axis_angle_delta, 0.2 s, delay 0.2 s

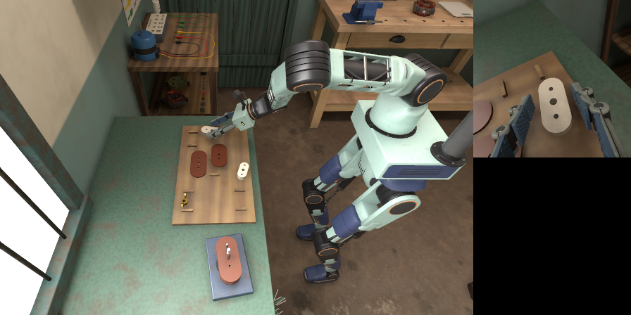R 581 -169 41, 77 -17 -62, -22 -98 0, 58. Base. Camera 533 640 814, -4 -65 -76, -100 2 3

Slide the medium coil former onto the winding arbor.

position: 0.0 0.0 0.0; gripper: 2.7
base: 0.0 0.0 0.0
